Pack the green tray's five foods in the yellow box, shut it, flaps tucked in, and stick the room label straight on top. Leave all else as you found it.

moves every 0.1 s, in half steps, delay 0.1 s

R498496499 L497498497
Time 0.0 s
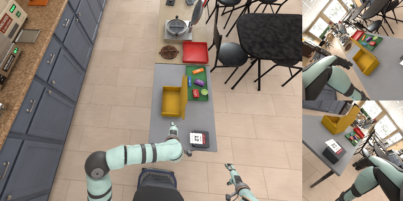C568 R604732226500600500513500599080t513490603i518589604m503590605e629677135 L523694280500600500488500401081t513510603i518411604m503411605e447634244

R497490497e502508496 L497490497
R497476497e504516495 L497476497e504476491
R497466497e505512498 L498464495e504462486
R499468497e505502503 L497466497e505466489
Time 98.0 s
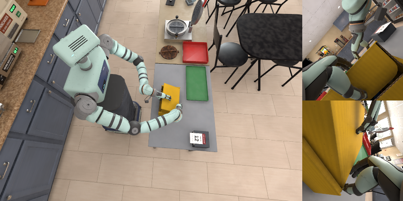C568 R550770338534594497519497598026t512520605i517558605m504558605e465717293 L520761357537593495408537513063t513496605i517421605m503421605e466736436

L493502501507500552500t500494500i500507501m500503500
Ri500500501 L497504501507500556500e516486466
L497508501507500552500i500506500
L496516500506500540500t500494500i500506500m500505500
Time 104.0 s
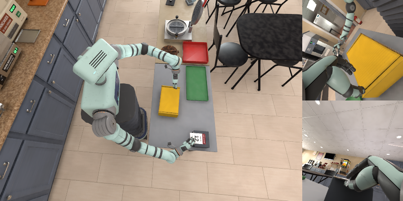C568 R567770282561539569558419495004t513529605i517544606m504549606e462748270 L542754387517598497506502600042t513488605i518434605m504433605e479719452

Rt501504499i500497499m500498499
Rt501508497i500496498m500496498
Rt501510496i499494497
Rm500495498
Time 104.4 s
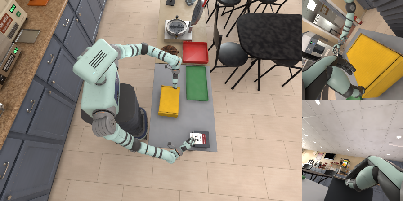C568 R567770282561539569558419495001t512532604i518541605m504549606e462748270 L542754387517598497506502600042t513488605i518434605m504433605e479719452

Rt501508497
R498498499
hold
R498496499
R498480499
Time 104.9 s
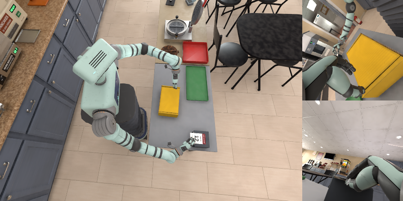C568 R567770282561539569558419495000t512532604i517541604m504548606e462748270 L542754387517598497506502600042t513488605i518434605m504433605e479719452

R498458499
R497424497502500501500t501506498m500499499
R496394500t502506498i500494498m500499499
R490380513
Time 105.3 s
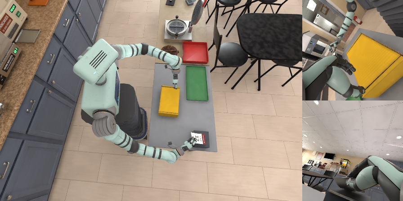C568 R567755282561540569559419494000t512533603i517541604m504546604e457749265 L542754387517598497506502600042t513488605i518434605m504433605e479719452

R482384529m500498499e474490451
R466422564500500500500t501507498
R449460595501500503500
R440482611501502503500
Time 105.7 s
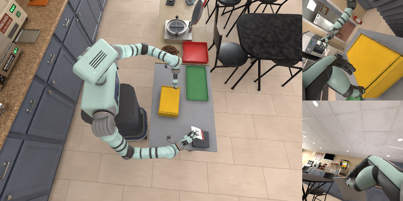C568 R562739292561541568560420494000t512533603i517541605m504545604e451748258 L542754387517598497506502600042t513488605i518434605m504433605e479719452

R441492614501502503500
R444492611
R447496599502498501500e550432415
R445502594501500503500e543466474
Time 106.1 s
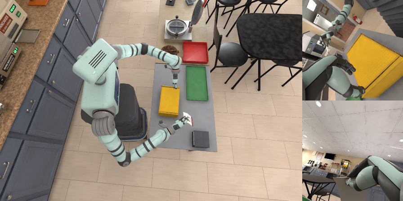C568 R548738319561541568561421493000t512533604i517541605m504545604e451740244 L542754387517598497506502600042t513488605i518434605m504433605e479719452

R443500604500502504500e535498514
R440498611500502504500e527518541
R439500613500500504500e519532559
R440498611500500504500i500493497e512538574
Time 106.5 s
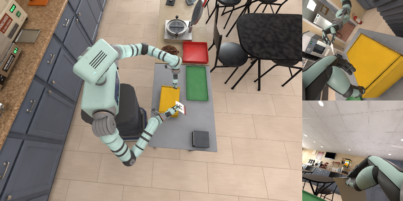C568 R537739339561542567563423491000t512533604i517541605m504545604e456741248 L542754387517598497506502600042t513488605i518434605m504433605e479719452

R442500610500502504500e503540583
R453508586e494534574
R469520552e484524548
R485520524t501505499i499494498e487512523
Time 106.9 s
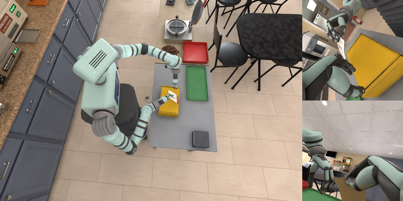C568 R527741360561543566565424490000t512533604i518541605m504545604e456750265 L542754388517598497506502600042t513488605i518434605m504433605e479719452

R495508506499498502500t501503499i499496498m500499500e497504507
R498502499t501504499e502500501
R499498497500500500500e503498499
hold
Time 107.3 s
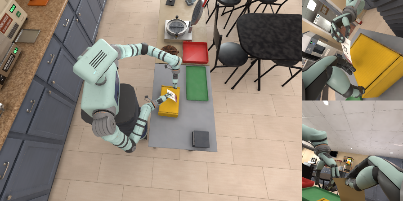C568 R526743362560544567565425491000t512532604i517541605m504545604e454752268 L542754387517598497506502600042t513488605i518434605m504433605e479719452

hold
R496502498507504499500 L497498492
R497510497518510499500 L497500483
R497520497525516498500 L496504471
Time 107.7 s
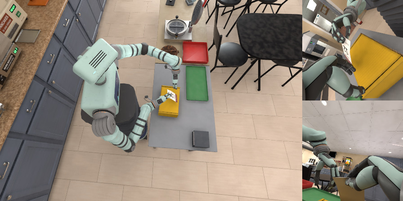C568 R526744362562541567565425486000t512533604i517541605m504546604e453752269 L542754386517598497506502600042t513488605i518434605m504433605e479719452

R497528497528520497500 L495506463
R495528497521516499500 L493508453
R493526501510506498500 L493510444
R488526501 L493514439
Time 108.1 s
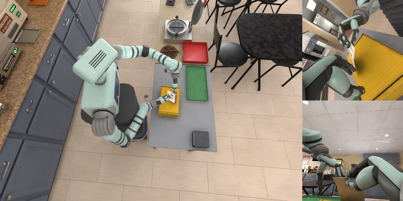C568 R525750362570530565561428467000t512533604i517541605m504546604e444756277 L541756378517598497506502600042t513488605i518434605m504433605e481721447

R485522500 L491516439
R482522501 L489518442
R484524501 L489518448
R488524501 L489518462
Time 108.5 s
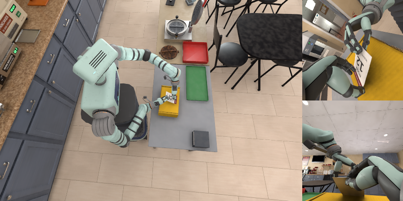C568 R522755362570529565561428467000t512533604i517541605m504546604e442756277 L539761365517599497506502600042t513488605i518434605m504433605e483724440

R488524501 L492518479
R491516500 L495516491
L496512498
L497510501
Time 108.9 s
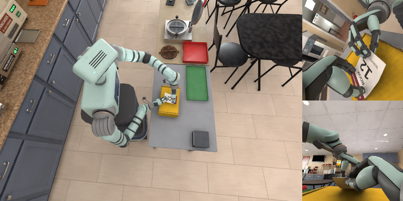C568 R521760362570529565561428467000t512533604i517541605m504546604e441756277 L538765361517598497506502600042t513488605i518434605m504433605e483727436

L498508499
L498506499
L500510500502500501500
Li500499500
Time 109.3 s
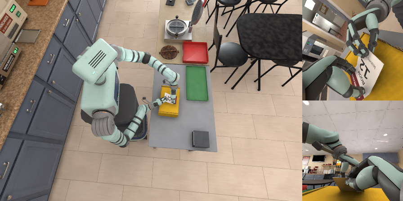C568 R521760363570529565561428467000t512532604i517541604m504546604e442756277 L538766361517598497506502600042t512488604i518434605m504433605e483727436

Rt501506498i500494498m500498499 L499510502
Rt501507498m500497499
Rt501506498
Rt501505498i499496498m500498499 Li501498500
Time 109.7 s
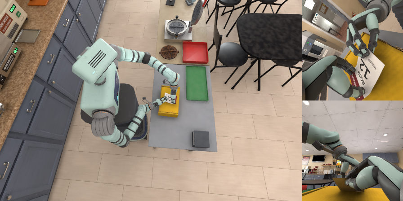C568 R521760363570529565561428467000t512532604i518540605m504545604e442756277 L538766361517599498506501600042t512489604i517434605m504433605e483727435

hold
R501498498m500499499 Lt501499500
R502500496 Li501498501
hold
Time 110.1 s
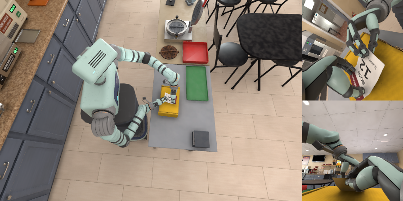C568 R521760363570529565561428467000t512532604i517540604m504545604e442756277 L538766361517599498506501600042t512488604i518434605m504433605e483727435

L500510500500500500500
Rt501507498i499494498m500499500
Rt501508498i499493498
Rt501506498i500495498
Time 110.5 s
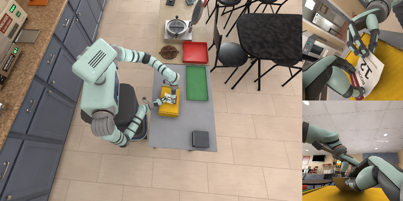C568 R521760362570529565561428467000t513532604i517541605m504544604e442756277 L538766361517598497506502600042t513488604i518434605m504433605e483727435

Rt500502499i500499499
Rt500499500i500502500m500501500 Lt501498500
Ri500506502m500502500
Rt500499500i501506501m500503500
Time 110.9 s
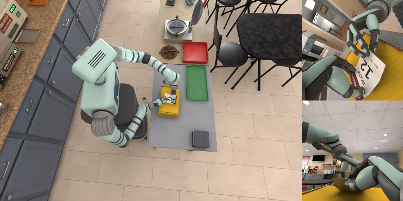C568 R521760362570529565561428467000t512530604i517539604m504544604e442756277 L538766361517598497506502600042t513489604i518434605m504433605e483727435

Rt500498500i500505500m500504500 Lt501498500i501497500
Rt500493500i500509500m500507501 Lt501498501
Rt500487500i500511500m500511501
Rt501487500i501514500 Li500497501
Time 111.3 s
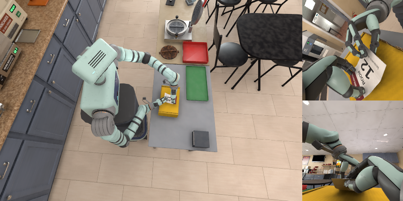C568 R521760362570529565561428467009t512526604i517545606m504550604e442756277 L538766361517598497506502600042t513488605i518434605m504433605e483727435

Rt501488500i501511500m500506501
hold
Rt503494499 Lt501497500i500496500
Rt504496500m500501500
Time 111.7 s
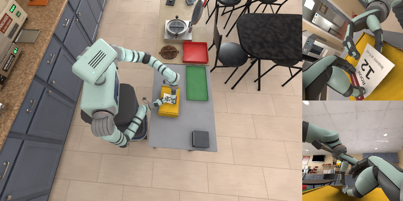C568 R521760362570529565561428467030t510515604i518558606m504558606e442756277 L538766361517599498506501600042t513488605i518434606m504433605e483727435

Rt504498500 L499512502
Rt504499501
Rt504500501
Rt504501501 Lt501498499
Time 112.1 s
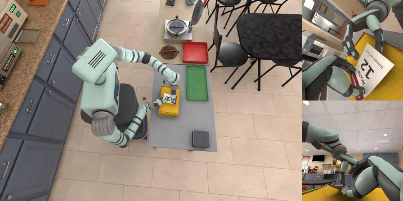C568 R521760362570529565561428467031t512514604i518558606m504559605e442756277 L538766361517598498506501600042t512488605i518433605m504433605e483727435

Rt504501501
Rt501503500
R498496499t498505500 Lt502498500
R494496499 Li500497501
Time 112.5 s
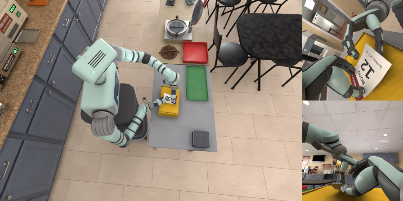C568 R521760362570529565561428467029t515516605i518558606m504559605e442756277 L538766361517598497506502600042t512488604i518433605m504433605e483727435

R487494500
R481494502
R476490495 L500508500
R467482480 L500504500
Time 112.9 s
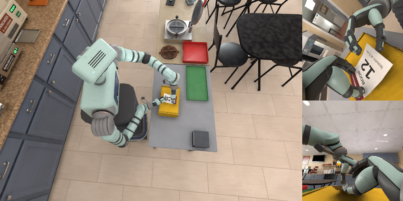C568 R518759363570529565561428467026t513520605i518558606m504559605e440757277 L538766361517598497506502600042t512488604i517433605m504433605e483727435

R458472456 L493500501
R452462427 L475500502
R452456409 L459502503i501498500
R457454403 L454502505t501500500
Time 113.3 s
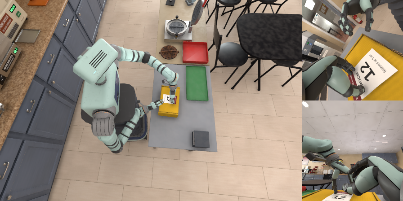C568 R509753351570530565562428467026t513520605i518558606m504559605e430755268 L535766361517599497506502600042t513486604i517431606m504433605e482728437

R467460410 L455502508t501501501i501501500
R477470430 L455502508t499501500
R485480456e492472455 L456502508t499501500i501502500e474514519
R494490480 L457502507t499501500i501502500
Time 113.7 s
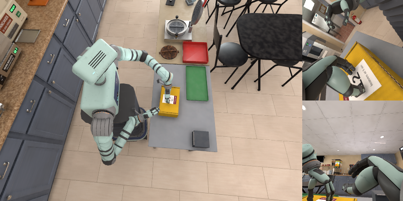C568 R502746334569529566561428467026t513520605i518558606m504559605e422747250 L525766362517598498506501600043t513487605i518431606m504433605e477729442

R498496495 L464504506i500503500
L480506504t500501500
L492508503
Li501503499
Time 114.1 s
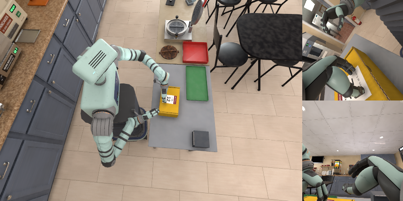C568 R501745332570529565561428467026t513520605i518558606m504559605e422745247 L520766363517598497506502600043t511488604i517432606m504433605e473731445

L497498503
L496474505
L492446518t502500500
L483434552t501500500i500499500
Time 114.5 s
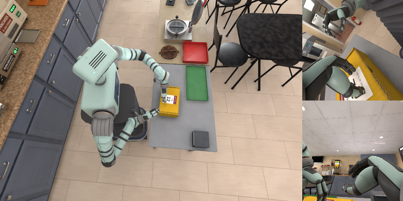C568 R502745332570529565561428467026t513520605i518558606m504559605e422745247 L520763364517599498506501600042t513488604i518435605m504433605e474730446

L473434582
L466440601e452452584
L466442607t499500500e440448582
L467444608
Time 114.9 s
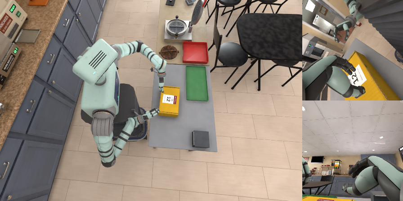C568 R501745332570529565561428467026t513520605i518558606m504559605e422745247 L514750382518598498506502600042t513488604i518434605m504433605e468720460

L470450598
L475460577
L483472552i500500501
L491486524
